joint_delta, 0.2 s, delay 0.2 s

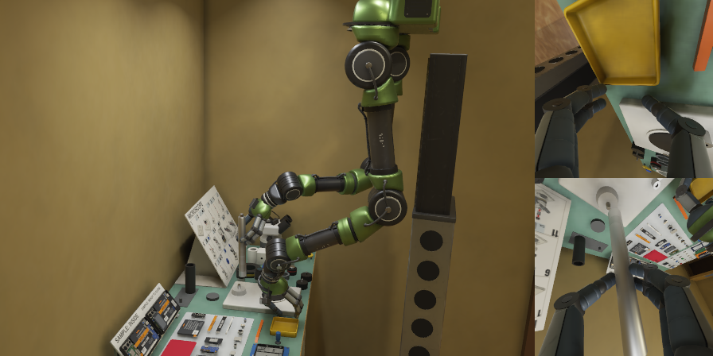R joints -40 -6 98 -34 -51 -76, 473 94 997, 32 59 -75, -82 57 9, 15, tips 0 -17 143, 12 15 145, -12 15 147. L joints 9 -17 83 30 -53 155, 285 178 809, -36 -31 -88, 93 -18 -32, 49, tips 0 34 145, 12 -32 147, -12 -32 147. Torso joints 832. Base. Camera -104 1579 1591, 31 -92 -23, -95 -32 3

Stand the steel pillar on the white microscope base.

R510498491509528485485t500529485i500475488m500466481 L502487528499479504499t500499500i500500500m500500500 B500500500
